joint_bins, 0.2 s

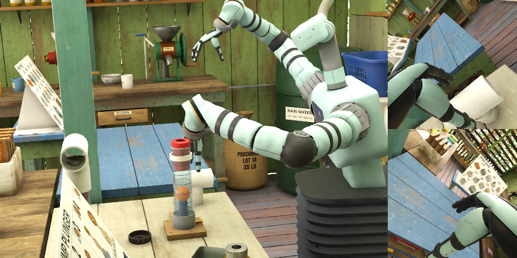R joints 145 88 -89 99 -113 108 -172, 493 -278 362, 0 0 -100, 100 0 0, 81, tips 13 -10 103, 18 89 104, 3 90 105. L joints 71 75 -38 95 137 -89 -9, 543 252 119, 0 0 -100, -34 94 0, 74, tips 12 4 105, 18 -83 106, 3 -82 105. Torso joints 165. Base. Camera 481 1836 601, 3 -97 -23, -100 -3 -4

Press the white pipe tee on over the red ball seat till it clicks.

128 128 128 128 128 128 128 255 128 128 128 128 128 128 128 128 128 118 125 129 128 124 132 117 209 128 127 128 128 129 128 128 129 128 128 128 128 128
